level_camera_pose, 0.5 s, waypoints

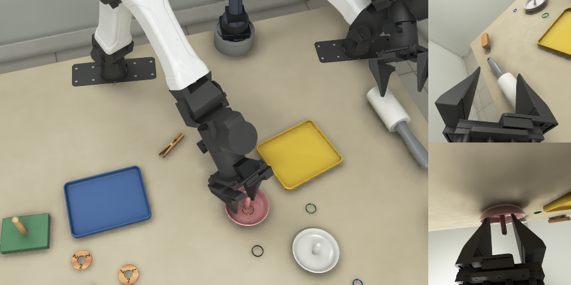R 73 943 447, 44 73 -53, 76 1 65, 43. L 405 847 666, 6 48 -88, -75 60 28, 75. Camera 961, 2 85 53, 100 -2 0
R518736362544573447576501565043 L601712417506548412425560528075

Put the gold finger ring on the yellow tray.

R517730364544573448576500565043
